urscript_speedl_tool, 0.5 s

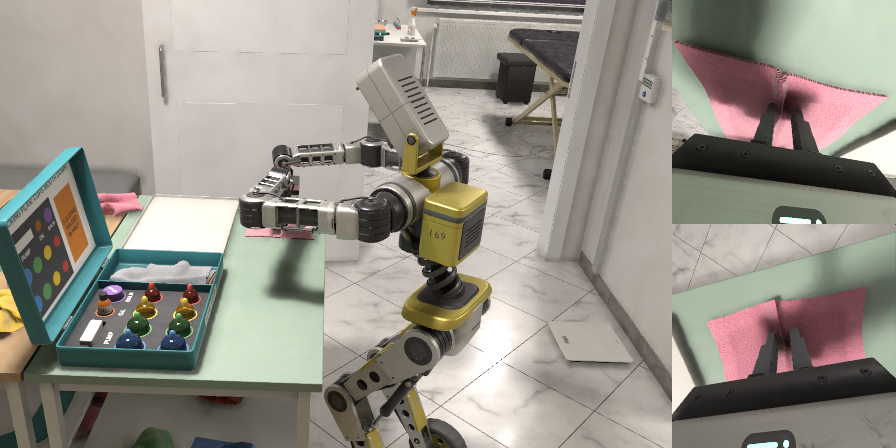R -135 938 2061, -1 96 28, 100 0 1, 18. L -132 937 1916, -1 92 38, -100 -1 0, 22. Base. Camera 955, 2 43 90, 100 -5 0

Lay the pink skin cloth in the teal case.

speedl(in_tool([0.000, 0.000, 0.000, 0.00, 0.00, 0.00]), a=5) # right
rq_move(237) # right
speedl(in_tool([0.000, 0.000, 0.000, 0.01, 0.00, 0.00]), a=5) # left
rq_move(204) # left
set_base([0.000, 0.000, 0.000])
